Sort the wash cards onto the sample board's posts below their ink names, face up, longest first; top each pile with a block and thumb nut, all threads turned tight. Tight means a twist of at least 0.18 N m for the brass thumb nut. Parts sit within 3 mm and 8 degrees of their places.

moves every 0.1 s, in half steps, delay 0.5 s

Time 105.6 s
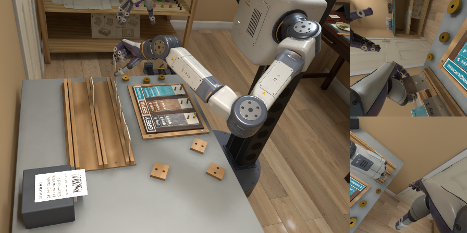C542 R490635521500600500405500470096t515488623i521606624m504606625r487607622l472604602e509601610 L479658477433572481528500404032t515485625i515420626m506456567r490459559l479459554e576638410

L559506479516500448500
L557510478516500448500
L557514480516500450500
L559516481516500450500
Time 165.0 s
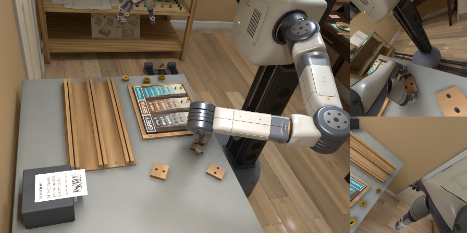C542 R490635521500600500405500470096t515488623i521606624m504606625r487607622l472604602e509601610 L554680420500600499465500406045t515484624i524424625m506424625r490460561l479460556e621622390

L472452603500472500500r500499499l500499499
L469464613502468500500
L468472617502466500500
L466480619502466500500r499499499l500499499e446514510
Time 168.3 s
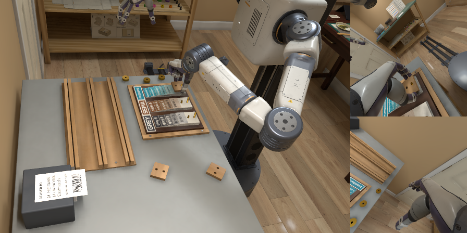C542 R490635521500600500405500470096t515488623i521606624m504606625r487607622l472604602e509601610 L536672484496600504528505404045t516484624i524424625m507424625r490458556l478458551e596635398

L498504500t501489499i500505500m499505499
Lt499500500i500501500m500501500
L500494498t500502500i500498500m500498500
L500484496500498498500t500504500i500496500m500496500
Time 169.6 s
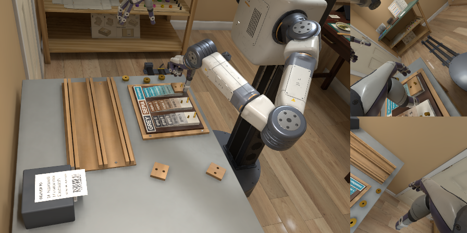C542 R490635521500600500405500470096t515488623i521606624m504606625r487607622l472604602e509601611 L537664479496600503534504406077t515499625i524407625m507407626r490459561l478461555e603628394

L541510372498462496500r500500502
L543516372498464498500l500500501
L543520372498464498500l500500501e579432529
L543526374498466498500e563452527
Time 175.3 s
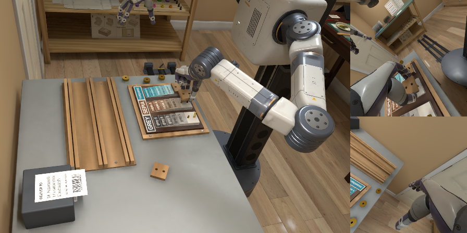C542 R490635520500600500405500470096t515488623i521606624m504606625r487607622l472604602e509601610 L542666466500600500528500404045t515484624i524425625m507425625r490457556l478458551e609625392

L500510500502500500500
L500510502
L500510502
L500512500
L500512500
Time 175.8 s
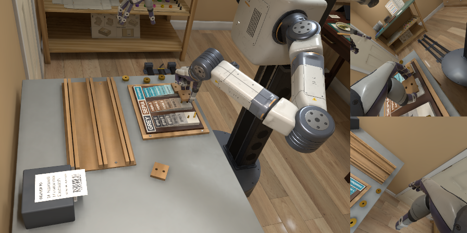C542 R490635520500600500405500470096t515488623i521606624m504606625r487607622l472604602e509601610 L542667466500600501529501404045t515484624i524425625m507425625r490457556l478458551e610626392

L500510500
L500510500
L500510500
L502510500
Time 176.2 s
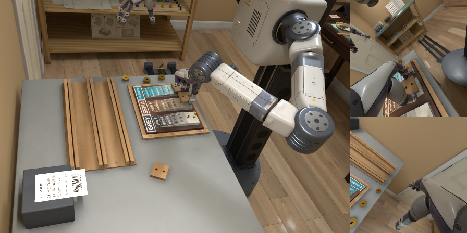C542 R490635521500600500405500470096t515488623i521606624m504606625r487607622l472604602e509601610 L542669466500600502529502404045t515484624i524425625m507425625r490457556l478458551e610627392

L500510500
L500510500
hold
L500502500
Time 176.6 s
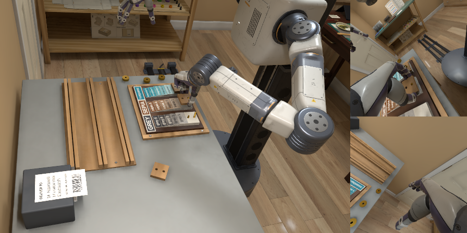C542 R490635520500600500405500470096t515488623i521606624m504606625r487607622l472604602e509601610 L542672466500600502529502404045t515484624i524425625m507425625r490457556l478458551e611627392

hold
hold
L500502500t501489499i500506499m499505499
Lt501500500i500501500m500501500
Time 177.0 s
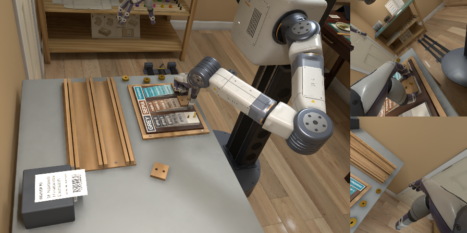C542 R490635520500600500405500470096t515488623i521606624m504606625r487607622l472604602e509601610 L542673466500600502529502404045t515484624i524425625m507425625r490457556l478458551e611628392

L500494498t500502500i500498500m500498500
L498484496t500504500i500496500m500496500
L499476494t500509500i500488500m500489500r500501502l500501501
L497470490500504500500t500514500i500484500m500484500r500501504l501502505
L491464459500508498500t500510500r500501503l500501503
L481462423500514500500m500494500r500501506l501502503
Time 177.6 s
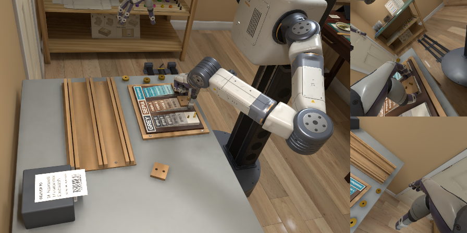C542 R490635521500600500405500470096t515488623i521606624m504606625r487607622l472604602e509601610 L542673466500600502529502404048t515487624i524424625m507424625r490457556l478458551e611628392

L474472392500518500500l501502503
L470482378498522500500r500501505
L469494372498526500500r500500502
L469500372498526500500r500500501l500500501e473496503
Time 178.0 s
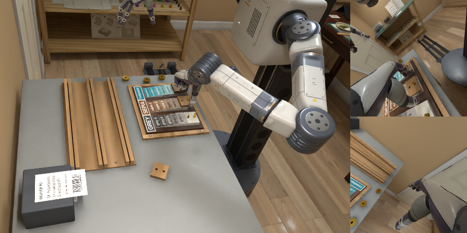C542 R490635521500600500405500470096t515488623i521606624m504606625r487607622l472604602e509601610 L541668464500600502527502404073t515498625i524409626m507410625r490458559l478460554e611626392

L469506372498526500500e461498506
L469510372498526500500l500499501e453498509
L471518372496526500500e440498511
L470520376496524500500l500499501
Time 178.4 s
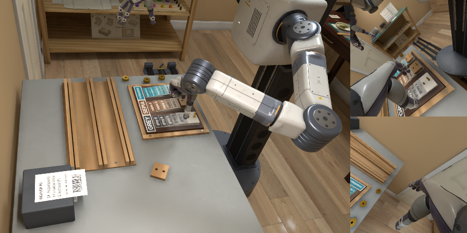C542 R490635520500600500405500470096t515488623i521606624m504606625r487607622l472604602e509601610 L535663438500600501511501401078t515500624i524407625m507407625r490460565l479462558e611623391

L473522390496520500500l500500501
L478524413496516498500
L485524438496512498500
L492520463
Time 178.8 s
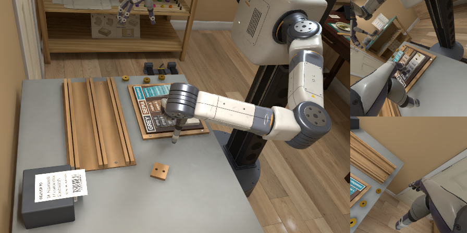C542 R490635520500600500405500470096t515488623i521606624m504606625r487607622l472604602e509601610 L528664411499600501492501400078t515500624i524407625m507407625r490460566l479461559e603623392

L496514483496502500500
hold
hold
hold
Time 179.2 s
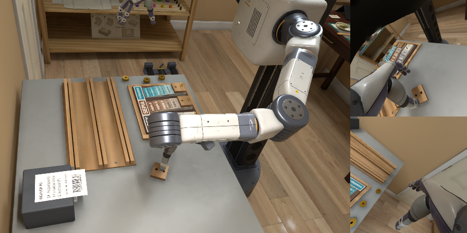C542 R490635520500600500405500470096t515488623i521606624m504606625r487607622l472604602e509601610 L524669392500600501481501402078t515500624i524407625m507407625r490460566l479461560e589622397

L500512500500502500500t500495500i500505500m500505500
L500524500
L500532500498504500500t500495500i500505500m500505500
L500532500t500495500i500505500m500505500
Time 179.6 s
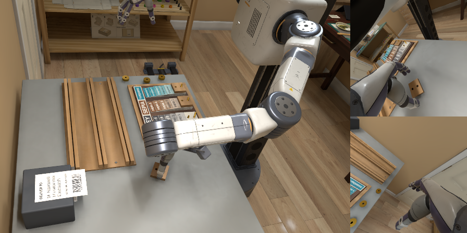C542 R490635520500600500405500470096t515488623i521606624m504606625r487607622l472604602e509601610 L523671390500600500480500402078t515500624i524407625m507407625r490460566l479461560e588622397

L500530500t500495500i500505500m500505500
L500524500t500496500i500505500m500505500
L500516500t500496500i500505500m500505500
L500512500t500496500i500505500m500505500
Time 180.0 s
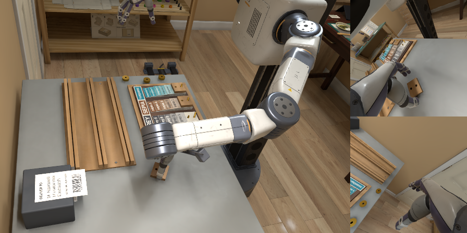C542 R490635520500600500405500470096t515488623i521606624m504606625r487607622l472604602e509601610 L523675390500600499478500402069t515495624i524412625m507412625r490460566l479461560e587624398

Lt500496500i500505500m500505500
Lt500496500i500505500m500505500
Lt500496500i500505500m500505500
Lt500496500i500505500m500505500
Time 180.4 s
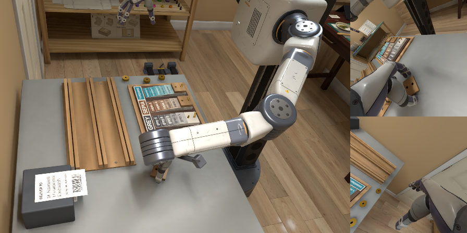C542 R490635520500600500405500470096t515488623i521606624m504606625r487607622l472604602e509601610 L523680390500600499477499403057t515490624i524418625m507418626r490460566l479461560e587626399

Lt500500499i500501500m500501500
L500502498500500500500t500492499i499503499m499503499l500500499
Lt501484498i499507499m499506498r500500497l501500497
L500502500t502478497i499510499m500509498
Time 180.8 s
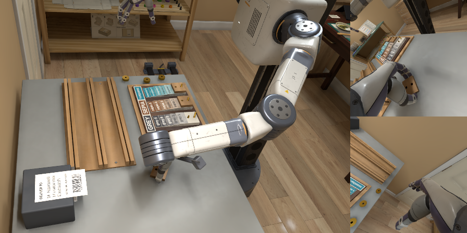C542 R490635521500600500405500470096t515488623i521606624m504606625r487607622l472604602e509601610 L523680390500600499477499403048t515486624i524424625m507423625r490460566l479461560e586626399

Lt502480497m500509498r500500497l501499497
Lt501479497i499512498m500511498r500500497l501500497
Lt501479496l500500498
R500494500e500492500 L500496500i499511498r500500497l500500498e500490498
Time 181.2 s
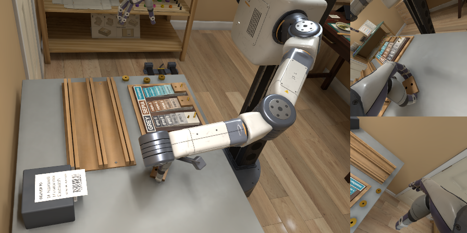C542 R490635521500600500405500470096t515488623i521606624m504606625r487607622l472604602e509601610 L523680390500600499477499403046t515486624i524424625m506424625r490460565l479461559e586626399

R500482500e500480500 L500484500e500478498
R500468500e500468500 L500470498r500499497l500499498e500466500
R500458500e500458500 L500458500e500458500
R500450500e500452500 L500448500e500452498
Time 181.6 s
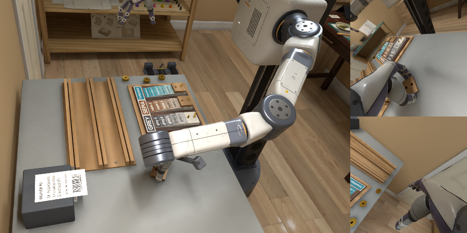C542 R490635521500600500405500470096t515488623i521606624m504606625r487607622l472604602e509601610 L523680390500600499477499403045t515485624i524425626m506425625r491460561l479461555e586626399

R500448500e500454498 L500446500t502479496r499499499l500499499e502454498
R500452500e500456498 L500450500e502456500
R500454500e500454500 L500454500e500456500
R502458500e500458500 L500460500r500499499l500499499e500458500
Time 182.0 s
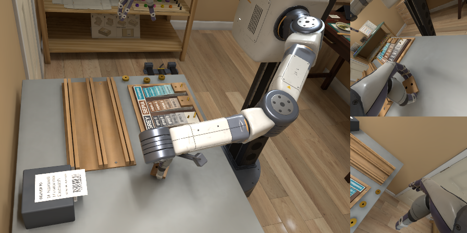C542 R490628520500600500405500470096t515488623i521606624m504606625r487607622l472604602e509595611 L523675390500600499477499403045t515485624i524425626m507425626r491459558l479460552e587620399

R500462500e500462500 L500462500e500460500
R500462500e500460500 L500460500e500460500
R500458500e500458500 L500458500e500460500
R500460500e500460500 L500460500e500460500
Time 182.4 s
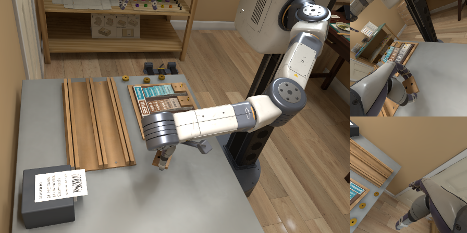C542 R490618520500600500405500470096t515488623i521606624m504606625r487607622l472604602e509585610 L523664390500600499477499403045t515485624i524425626m507425626r490458557l478459552e587610399

R500462500e500462500 L500462500e500460500
R500462500e500462500 L500462500e500462500
R500462500e500462500 L500462500e500462500
R500462500e500462500 L500462500e500462500
